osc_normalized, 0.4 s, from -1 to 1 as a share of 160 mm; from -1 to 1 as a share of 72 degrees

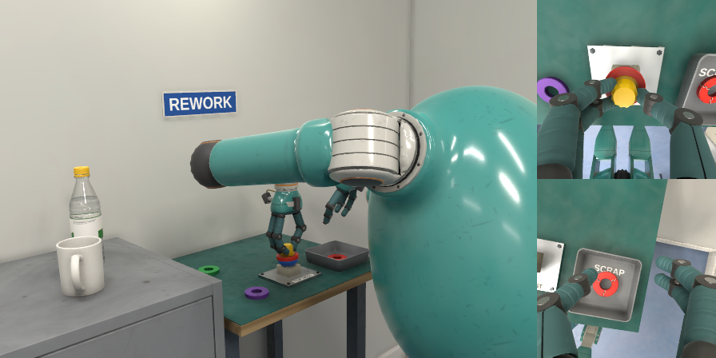R 472 -201 923, 43 3 -90, 23 -97 8, 69, tips 0 -44 145, 12 42 147, -12 42 146. L 458 -4 877, 0 -1 -100, -2 -100 1, 19, tips 0 18 145, 12 -19 147, -12 -17 145. Base. Camera -424 854 1264, 73 -66 -17, -67 -74 -3

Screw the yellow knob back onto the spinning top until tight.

[0.000, 0.000, 0.000, 0.000, 0.000, 0.000, -0.10, 0.000, 0.000, 0.000, 0.000, 0.000, 0.000, 0.000, 0.000, 0.000, -0.002, 0.004, 0.002, -0.003, -0.004, -0.663, 0.95, 0.000, -0.006, 0.000, 0.000, 0.009, 0.004, 0.000, 0.007, -0.001, 0.000, 0.000, 0.000]
